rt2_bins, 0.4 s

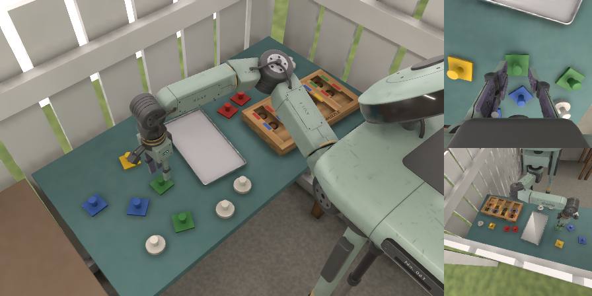R 613 308 73, 1 -1 -100, -99 -15 0, 37. Base. Camera -24 569 996, 50 -38 -78, -61 -80 0

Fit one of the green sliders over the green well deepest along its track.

0 128 133 128 129 129 128 176 128 128 128
